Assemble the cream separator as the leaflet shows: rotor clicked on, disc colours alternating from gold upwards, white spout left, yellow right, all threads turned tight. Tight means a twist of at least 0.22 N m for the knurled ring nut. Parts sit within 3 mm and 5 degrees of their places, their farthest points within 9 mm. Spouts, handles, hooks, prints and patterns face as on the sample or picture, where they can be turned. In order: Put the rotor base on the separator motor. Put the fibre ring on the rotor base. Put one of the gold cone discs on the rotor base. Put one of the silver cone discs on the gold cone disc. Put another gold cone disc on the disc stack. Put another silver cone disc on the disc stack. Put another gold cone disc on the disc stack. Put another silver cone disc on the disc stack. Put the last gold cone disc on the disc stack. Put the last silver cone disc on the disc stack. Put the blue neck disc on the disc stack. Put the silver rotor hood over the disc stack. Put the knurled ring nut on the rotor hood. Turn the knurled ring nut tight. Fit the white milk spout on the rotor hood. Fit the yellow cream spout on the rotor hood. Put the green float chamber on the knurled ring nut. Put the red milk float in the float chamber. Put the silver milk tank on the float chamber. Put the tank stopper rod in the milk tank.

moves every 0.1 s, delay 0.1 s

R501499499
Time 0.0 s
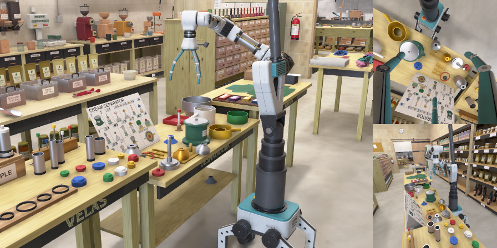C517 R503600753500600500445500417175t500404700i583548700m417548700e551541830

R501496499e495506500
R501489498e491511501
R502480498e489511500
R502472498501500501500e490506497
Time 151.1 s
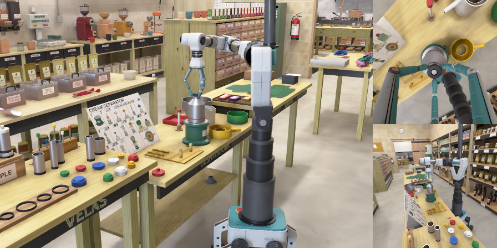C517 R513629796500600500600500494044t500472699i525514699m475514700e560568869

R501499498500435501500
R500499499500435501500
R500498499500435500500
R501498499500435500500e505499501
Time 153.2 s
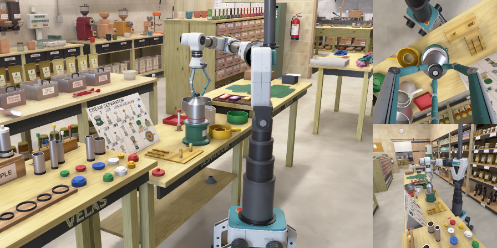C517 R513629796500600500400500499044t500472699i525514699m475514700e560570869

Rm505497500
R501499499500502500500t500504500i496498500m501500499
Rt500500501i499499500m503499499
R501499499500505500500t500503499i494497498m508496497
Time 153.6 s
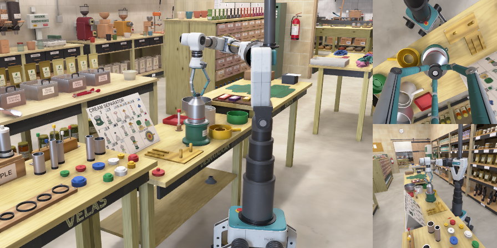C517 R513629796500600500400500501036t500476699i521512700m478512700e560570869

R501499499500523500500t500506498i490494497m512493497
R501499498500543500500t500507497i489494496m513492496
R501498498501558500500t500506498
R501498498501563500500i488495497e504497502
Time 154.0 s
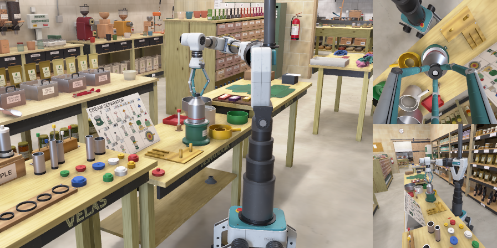C517 R513629796500600499405501532033t500478698i521511699m480513699e560570869

R501498498501564500500
R502498499500565501500m512491496
R502498499500565501500t500507498i487495496
R502498499500565500500i486495496
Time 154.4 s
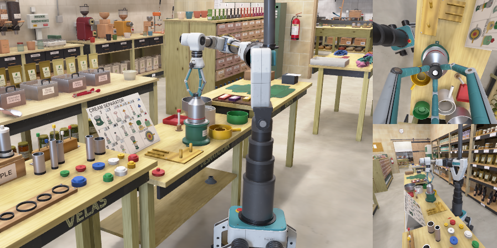C517 R513629796500600500446500584033t500478698i521511699m480512699e560569869

R501498498500565500500t500508498i484495495m512491496e504499501
R501498499500565500500
R502498499500565500500i484496495
R502499499500565500500e506498502
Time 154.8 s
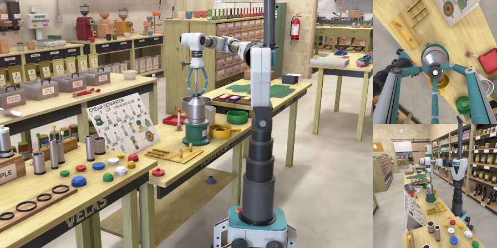C517 R513629796500600500530500595032t500478698i521510699m481511699e560569869

R502498498500565500500
R502498498500565500500
R502498498500565500500
R502498498500565500500e505497501
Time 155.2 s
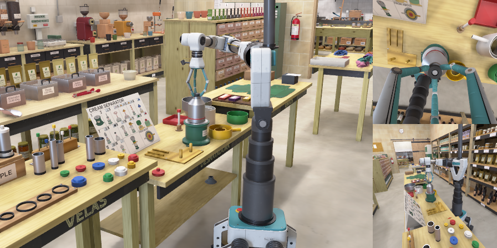C517 R513630796500600500588500547032t500477699i521510699m481511699e560568869

R502498498500565500500
R502498498500565500500
R502499498500565500500
R502498498500565499500t500510498i486497497m513493496
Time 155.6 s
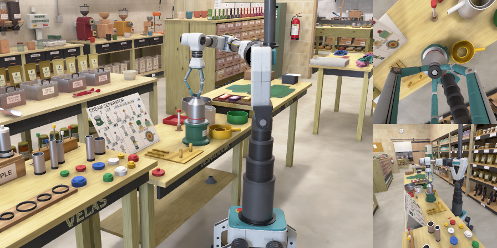C517 R513630796500600500598500481032t500477699i520510699m480510699e561568869

R502498498500565499500
R502498498500565500500e504498501
R502498498500565500500
R502498498500565500500
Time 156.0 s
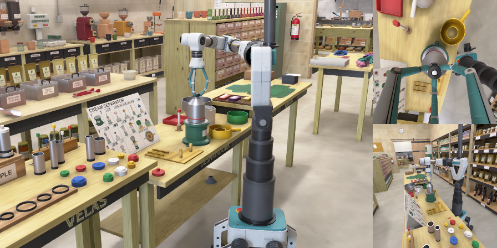C517 R513630796500600500549500413032t500477699i519510699m479510699e560567869

R502498498500565500500i488496496m515494495
R502498498500561500500e505497501
R501498498500543500500
hold
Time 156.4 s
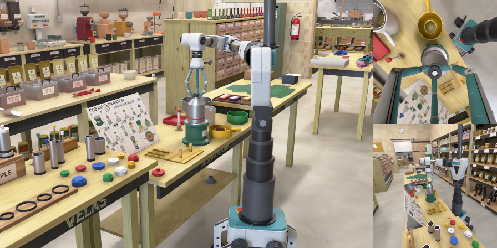C517 R513630796500600500484500401032t500478699i519511699m479511700e561567869

hold
hold
Rt500508498i488494496m516492495
R502498498500500500500t500506498i491495497m512494496
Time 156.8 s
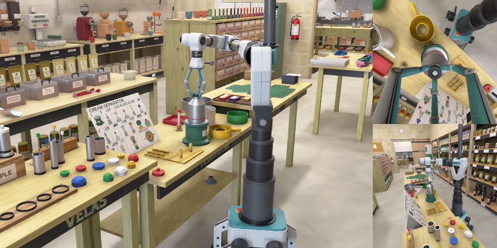C517 R513630796500600500465500406033t500478699i519511699m479511700e561566869

Rt500502499i497499499m504498499
R502498498500499500500t500499500i500501500m499500500
Rt500499500i501501500m499501500
R501498498500495500500t500498500i502501500m499501500
R501499498500477500500t500498500i503501500m499501500
R500499498500457500500t500497500i503502500m498502500
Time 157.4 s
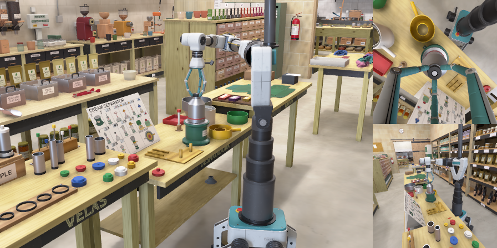C517 R513629796500600500473500404038t500475699i522512699m477513700e561567869

R501499499500442500500t500498500
R501499499500437500500t500498500i502501500
R501499499500436500500
R501499499501435500500e504500502
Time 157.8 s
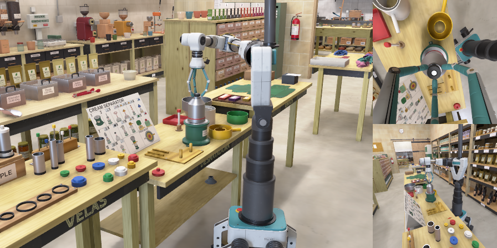C517 R513629796500600500534499406043t500473699i524514699m475514700e561568869

R500499499501435500500
R501499498500435500500
R501498498500435500500
R501499499500435500500
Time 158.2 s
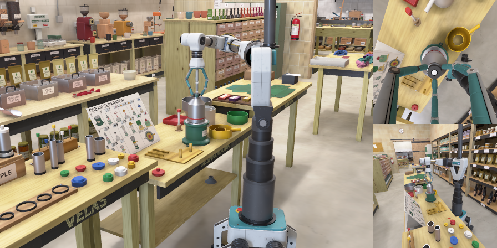C517 R513630796500600500590500457044t500472699i524514699m475514700e560568869

R501499499500435501500e507499502
R501499499500435500500
R501499499500435500500
R501499499500435500500
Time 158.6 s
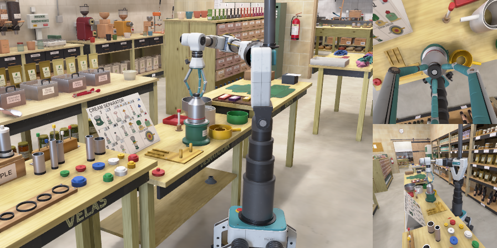C517 R513629796500600500591500542044t500472699i524514699m475514700e560568869

R500499498500435500500
R501498498500435500500
R501499498500435500500e505501502
R501499499500435500500
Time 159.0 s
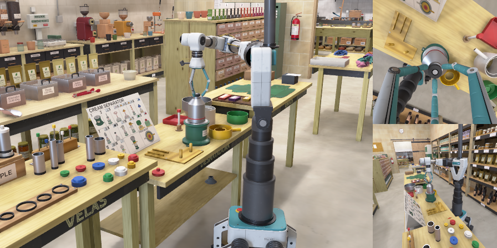C517 R513629796500600500544500590044t500472699i524514699m475514700e560569869

R501499499500435500500
R501499499500435500500
R501499499500436500500e506501502
R500498499500436500500
